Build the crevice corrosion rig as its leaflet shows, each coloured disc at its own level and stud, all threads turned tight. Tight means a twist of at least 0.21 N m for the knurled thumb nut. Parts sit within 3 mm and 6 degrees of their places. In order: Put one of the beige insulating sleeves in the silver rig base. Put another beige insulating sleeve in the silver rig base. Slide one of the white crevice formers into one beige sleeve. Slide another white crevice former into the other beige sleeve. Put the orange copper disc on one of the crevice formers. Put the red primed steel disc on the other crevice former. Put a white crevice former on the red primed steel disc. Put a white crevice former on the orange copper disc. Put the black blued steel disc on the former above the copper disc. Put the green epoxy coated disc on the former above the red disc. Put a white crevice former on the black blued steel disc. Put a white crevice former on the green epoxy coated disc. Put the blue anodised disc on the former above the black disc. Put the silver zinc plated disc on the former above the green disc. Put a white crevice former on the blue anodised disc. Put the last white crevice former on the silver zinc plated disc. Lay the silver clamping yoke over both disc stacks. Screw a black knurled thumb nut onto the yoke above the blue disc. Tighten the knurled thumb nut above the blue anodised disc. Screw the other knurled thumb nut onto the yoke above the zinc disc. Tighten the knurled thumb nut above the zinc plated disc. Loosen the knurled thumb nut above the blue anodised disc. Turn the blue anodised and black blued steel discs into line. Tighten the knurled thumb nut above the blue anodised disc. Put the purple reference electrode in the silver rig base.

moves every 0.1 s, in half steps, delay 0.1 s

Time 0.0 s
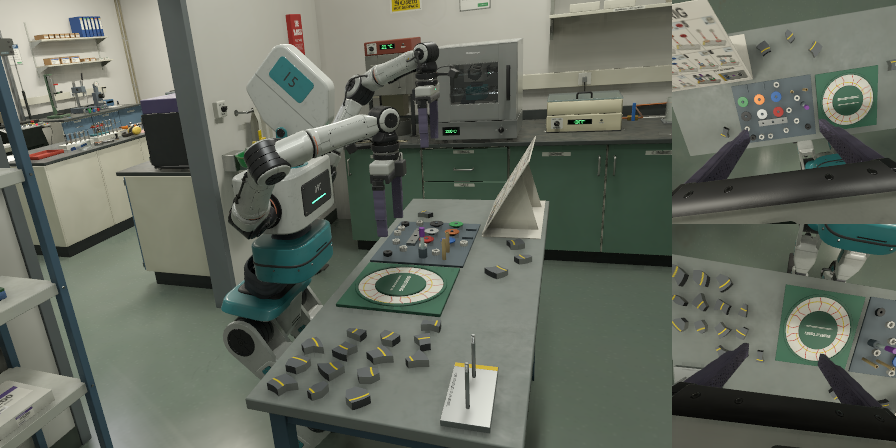C519 R521616570500600500538500592128e454561540 L564585670500600500462500408128e515544720

hold
B500500502
B500500506
B500500513
B500500519
B500500526
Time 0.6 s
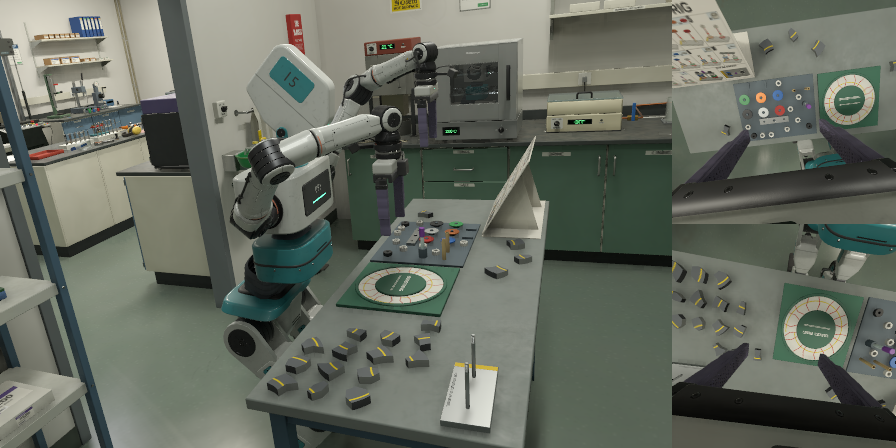C519 R523616573500600500536500593128e456561540 L564585673500600500464500407128e513544721

L499500502 B500500532
R501500503 B500500537
B500500543
B500500549
B500500554
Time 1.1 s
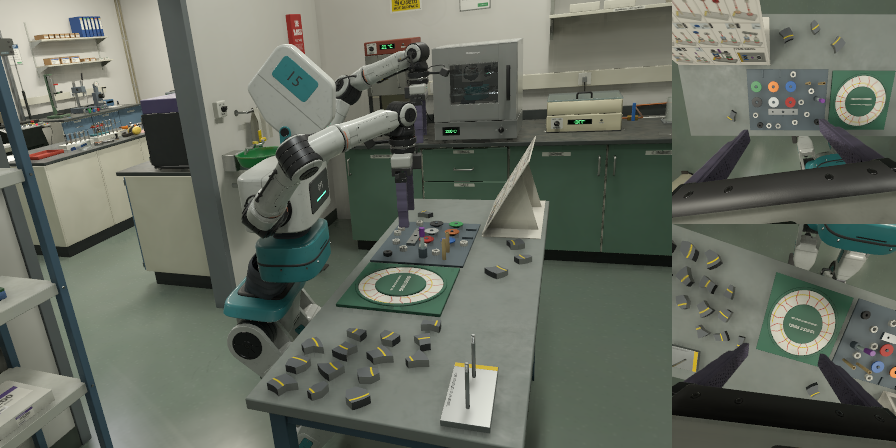C519 R534616586500600500522500598128e471561543 L560585691500600500478500402128e504544731

B500500558
L499500502 B500500562
B500500566
B500500570
B500500574
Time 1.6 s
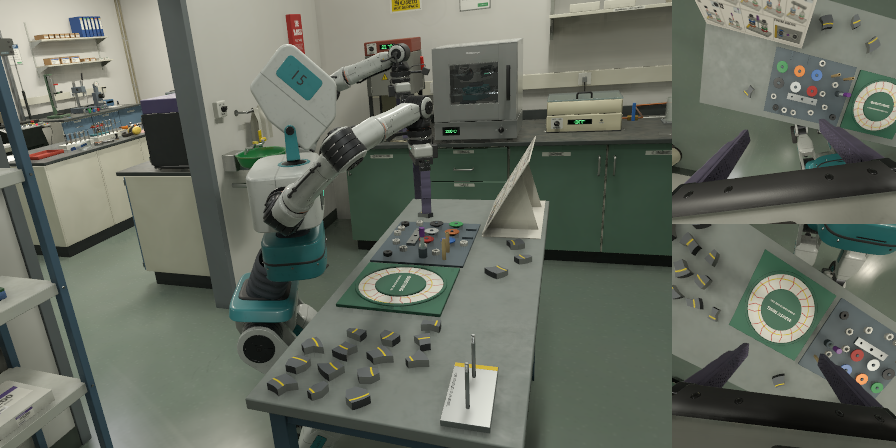C519 R548616610500600500498500600128e496561554 L548585719500600500502500400128e485544744

B500500577
B500500579
B500500580
B500500582
R499500502 B500500583
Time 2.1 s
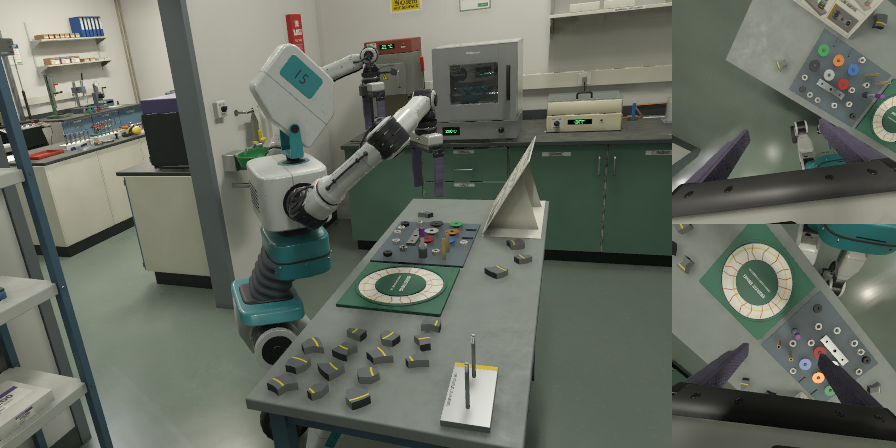C519 R557616649500600500465500594128e529561580 L521585751500600500535500406128e451544754

B500500583
B500500583
B500500582
B500500581
B500500580
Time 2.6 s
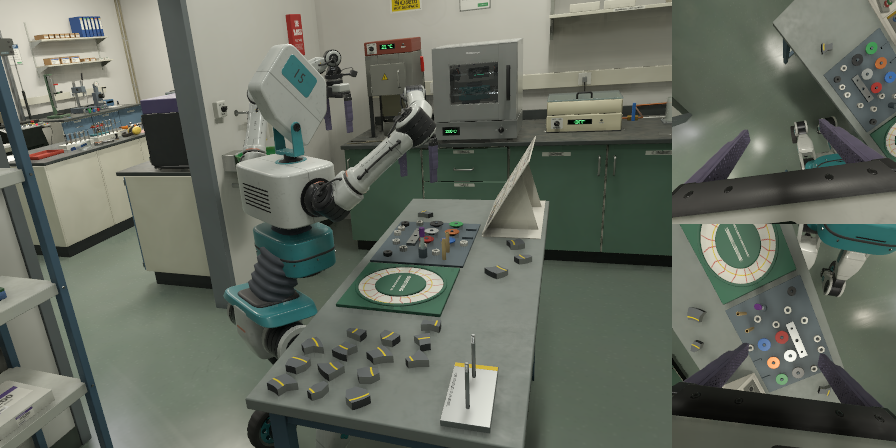C519 R553616686500600500438500578128e548561613 L487585772500600500563500422128e419544753

B500500578
B500500575
B500500572
B500500569
B500500565
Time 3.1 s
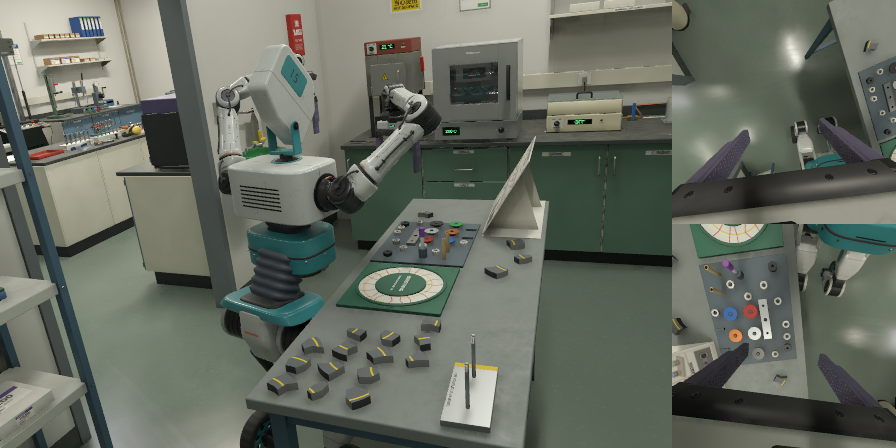C519 R540616717500600500418500557128e556561645 L452585780500600500582500443128e392544743

R503500499 B500500561
B500500556
B500500551
B500500546
B500500541
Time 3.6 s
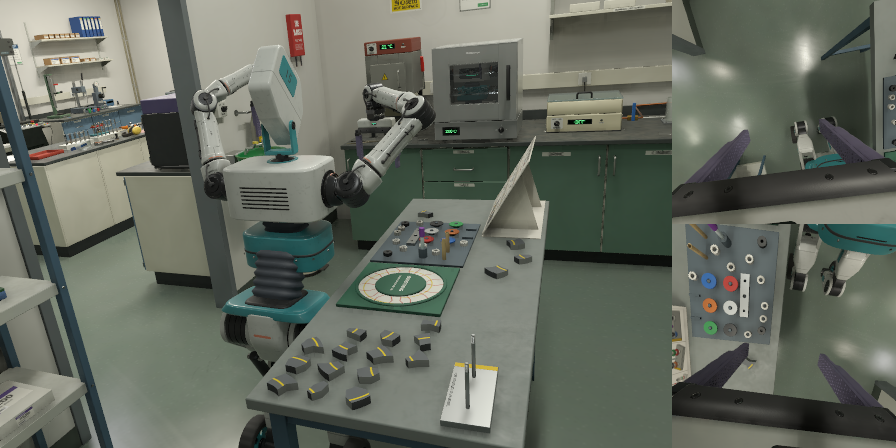C519 R525616737500600500408500539128e555561669 L425585780500600500592500462128e375544731

L502500501 B500500535
B500500529
B500500522
B500500516
R503500499 L503500499 B500500510
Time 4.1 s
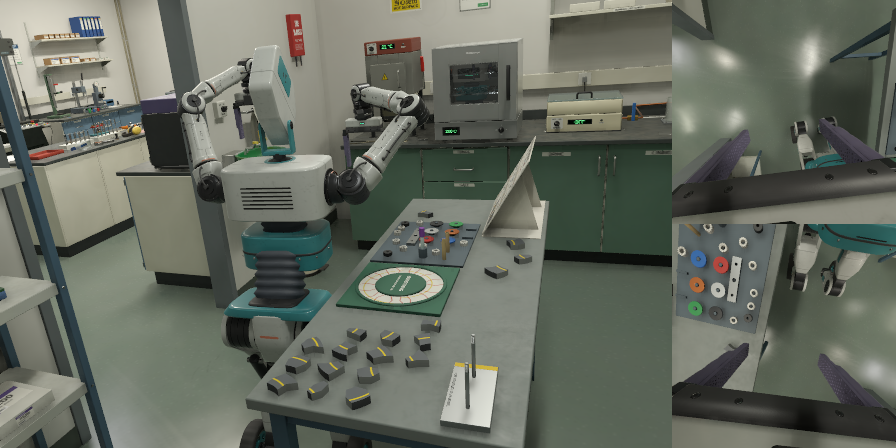C519 R516616745500600500404500529128e554561680 L413585778500600500596500471128e368544725

B499500504
B491500501
B476500500
B461500500
B452500500
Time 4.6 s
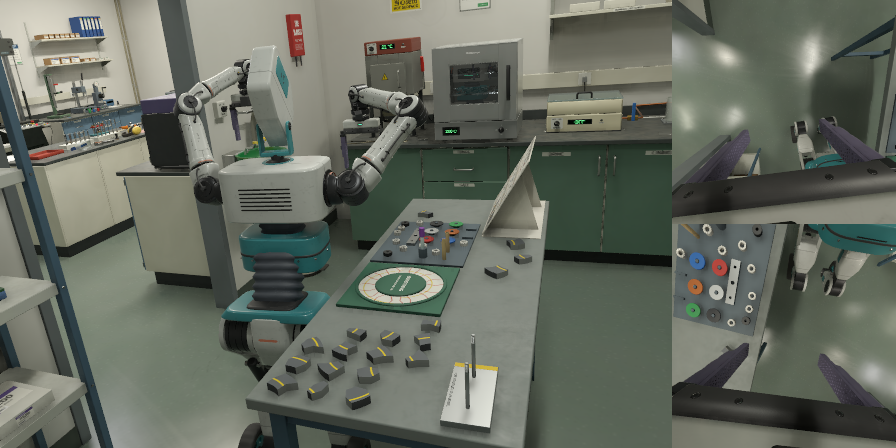C519 R513616737500600500404500528128e551561673 L409585769500600500596500472128e365544714

L499498497 B450500500
B455500500
B467500501
B483500501
B496500496
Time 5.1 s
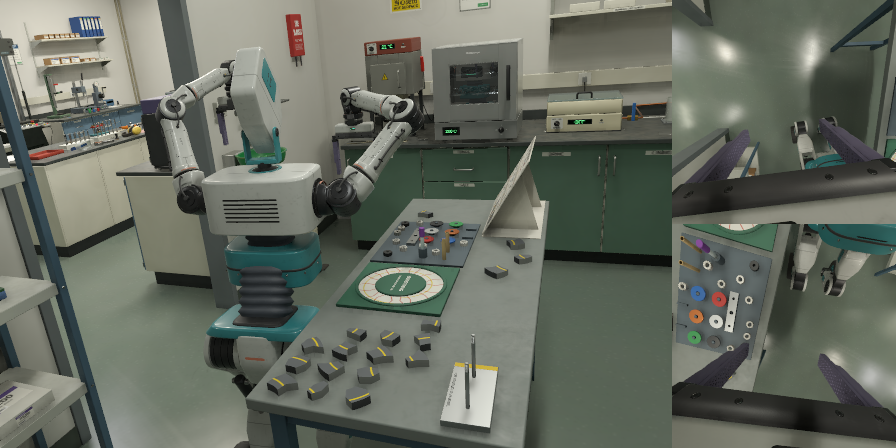C519 R507615717500600501404500528128e545561654 L403585748500600501596500472128e359544695

B502500484
B502500468
R501500496 L503498499 B500500454
B500500444
L503500499 B500500436
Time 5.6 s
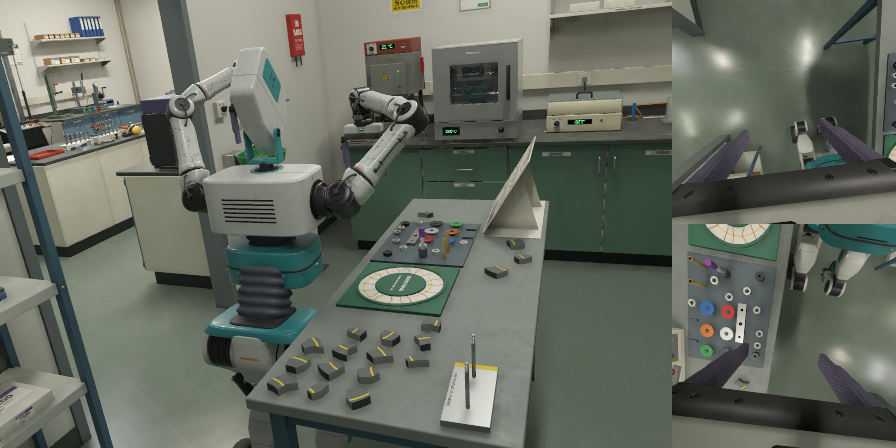C519 R519616706500600500409500541128e548561638 L420585752500600500591500459128e369544704

R502500501 B499500431
L503500499 B499500430
B500500434
B500500441
B500500451
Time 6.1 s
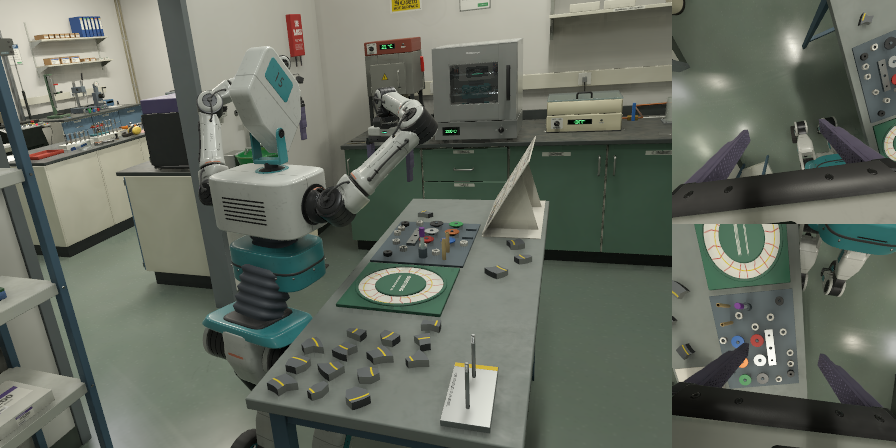C519 R536616681500600500422500562128e547561608 L453585750500600500578500438128e391544717

L497500501 B500500463
R497500501 L497500501 B500500478
L497500501
L496500501
hold
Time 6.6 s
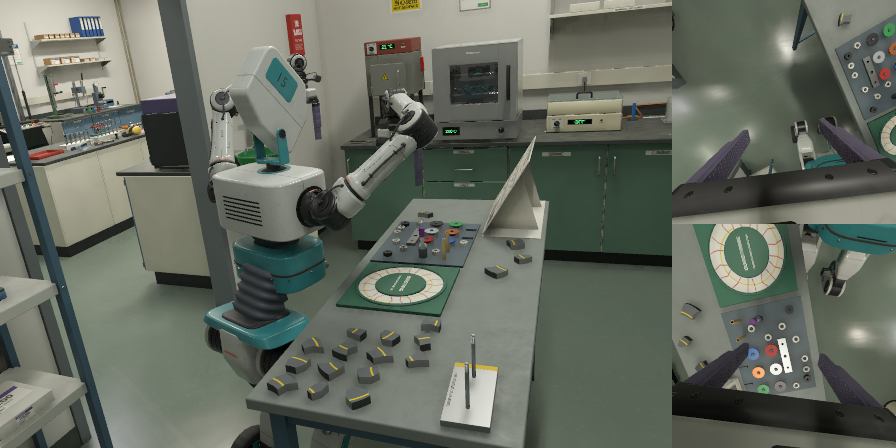C519 R540616673500600500427500568128e545561599 L461585748500600500573500432128e398544720

R500500500
hold
hold
hold
R500494500 L500494500
R500480500e500482500 L500480500e500482500
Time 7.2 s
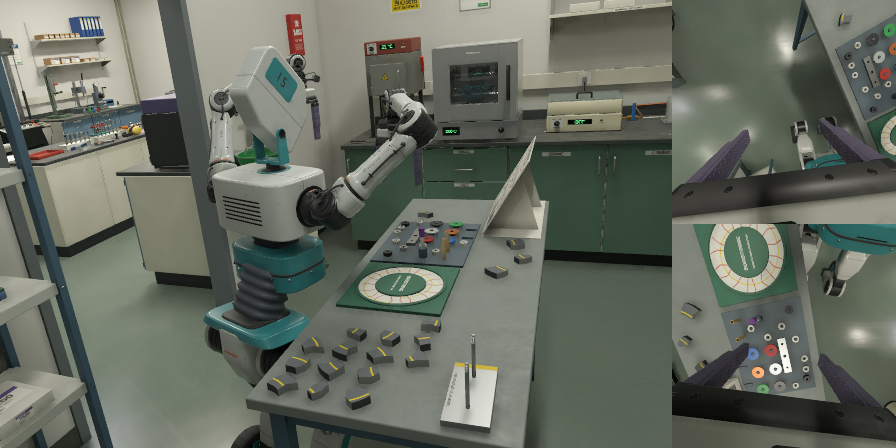C519 R539616673500600500427500568128e545561600 L461585748500600500573500432128e397544720

R500464500e500464500 L500466500e500464500
R500454500e500456500 L500454500e503456499
R500450500e497456501 L500450500e504458499
R500454500e497458501 L500454500e502460501
R500460500e500460500 L500460500e500460500
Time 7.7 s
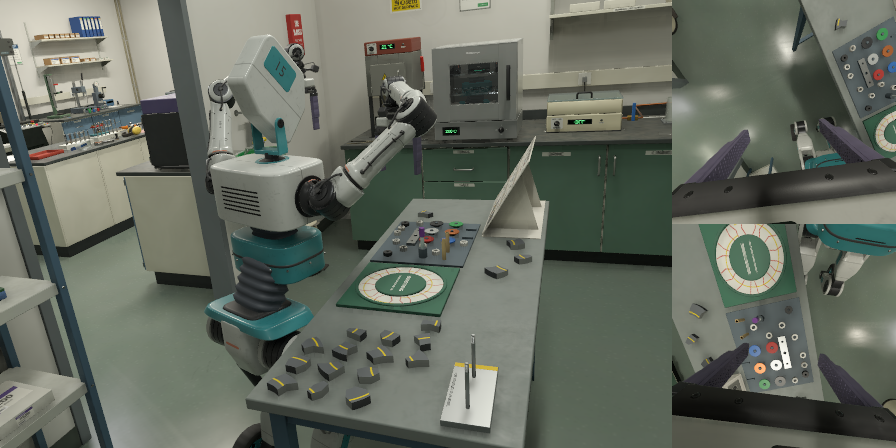C519 R539606673500600500427500568128e544552600 L461575748500600500573500432128e398536719

R500462500e500460500 L500462500e500460500
R500464500e500462500 L500462500e498460499
R500470500e503464499 L500470500e496462501
R500482500e503474499 L500482500e493470502
hold
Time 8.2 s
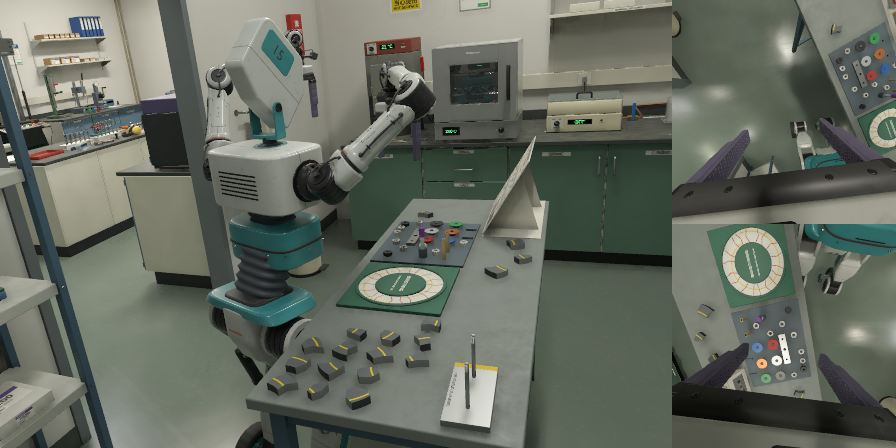C519 R539595673500600500427500568128e544541600 L461564748500600500573500432128e397525719

hold
hold
hold
R500496500
R500486500
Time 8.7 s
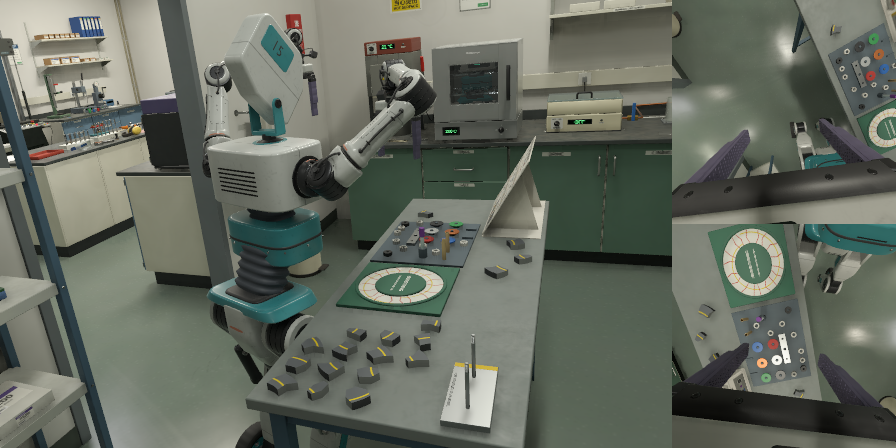C519 R539595673500600500427500568128e545540599 L461564748500600500573500432128e397523720

R503474497
R513472485
R524482472500500500460
R536514459500502500460
R544550449500504500460e522530446
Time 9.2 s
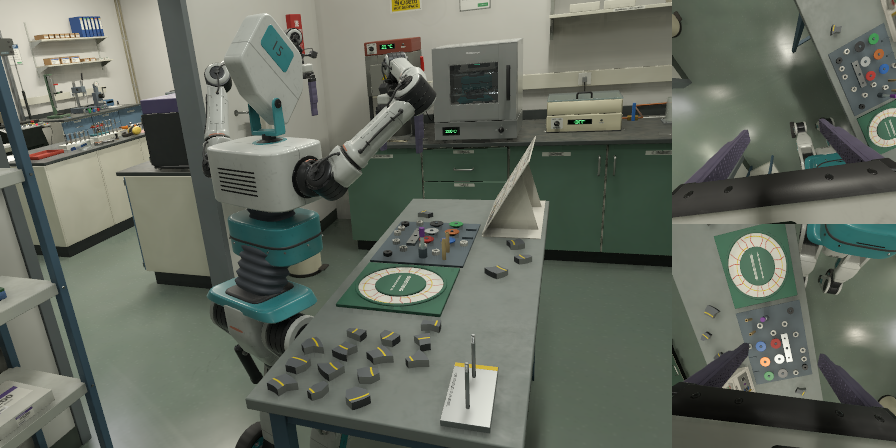C519 R543590669500600500427500568128e546541594 L461564748500600500573500432128e397523720

R545574447500506500500e523538442
R541582450500508500460e522544444
R539586452498508499460e521548450
R538588454498508499460e517548453
R537590457500508500473e514548456
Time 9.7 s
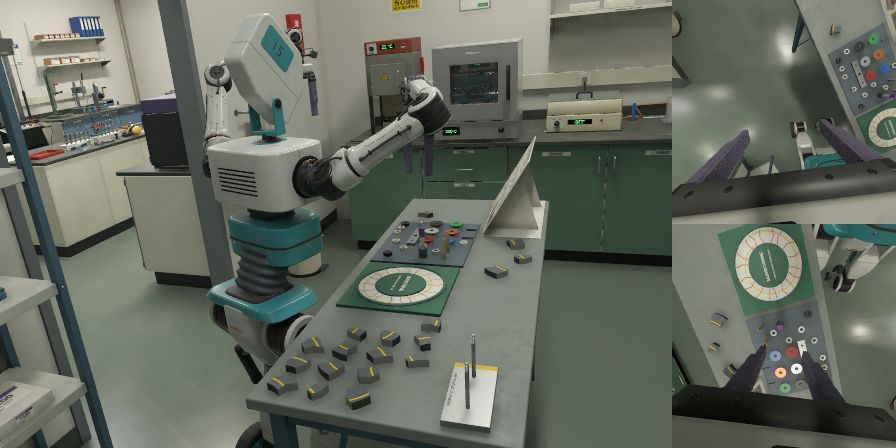C519 R555611655500600500432500573044e552553579 L461564748500600500573500432128e397523720

R534590461500508500500
R531592462500508500500
R531590464500508500500e510560463
R527584469500506500500e508558469
R521576473501504498500e505550478
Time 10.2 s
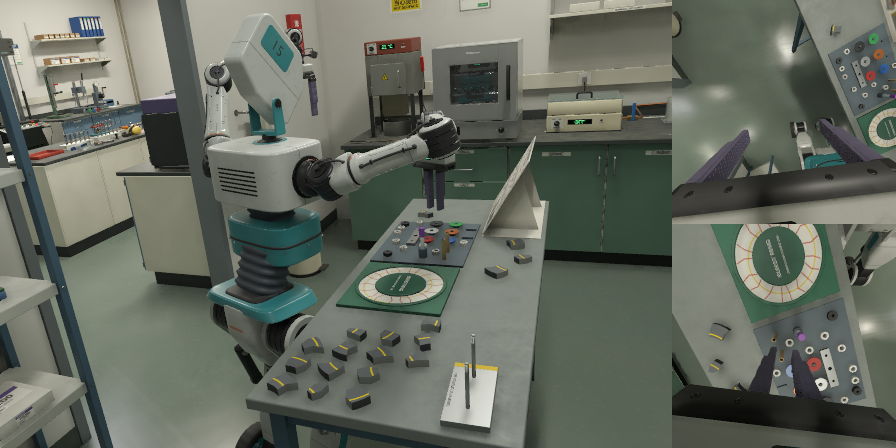C519 R563634645499600500437500577027e554566571 L461564748500600500573500432128e397523720

R514558483e502534486
R507538492
R503520497
R501508498
hold
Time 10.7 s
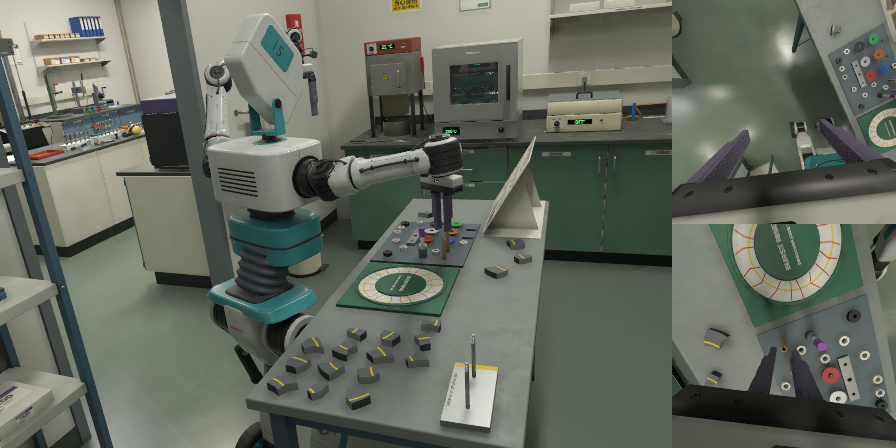C519 R567649641500600500438500579027e555574567 L461564748500600500573500432128e397523720

hold
hold
R502510501
R502524501
R500540500
R500550500
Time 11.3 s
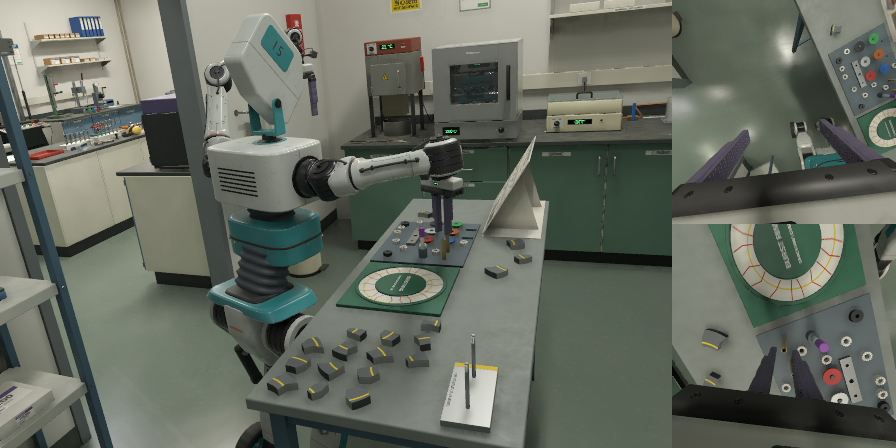C519 R567652641500600500438500579027e555575568 L461564748500600500573500432128e397523720

R500546500
R500534500500500500481e504520501
R500518500
R500508500
R500502500
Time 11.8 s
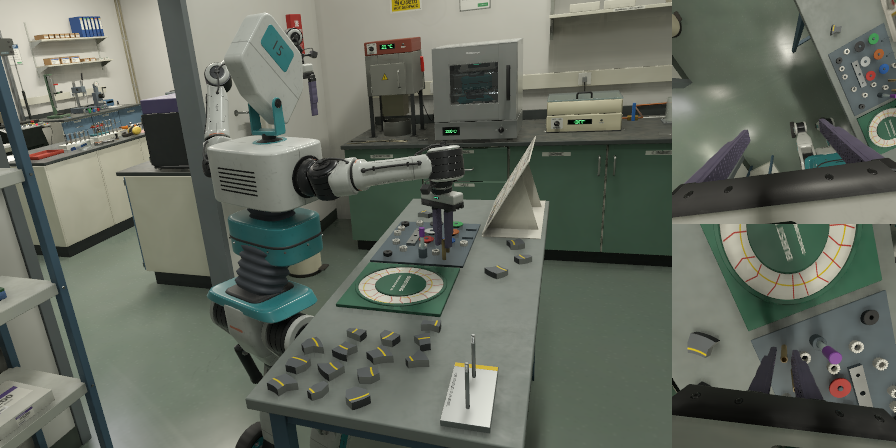C519 R567662641500600500438500579027e556578568 L461564748500600500573500432128e397523720

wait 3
R500500500500500500496
hold
hold
R500486500
R500468500
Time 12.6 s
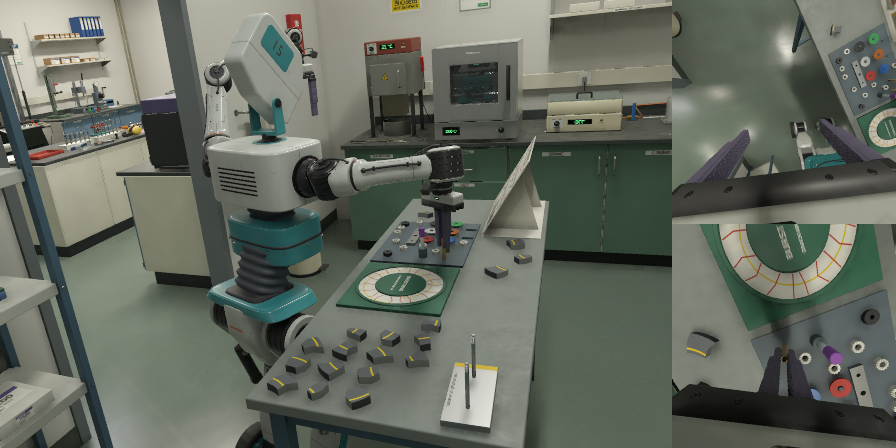C519 R567662641500600500438500579011e556579568 L461564748500600500573500432128e397523720

R500446500
R501430496500502500500
R506430475497510501500
R512438449497520501500
R520446418500532500500
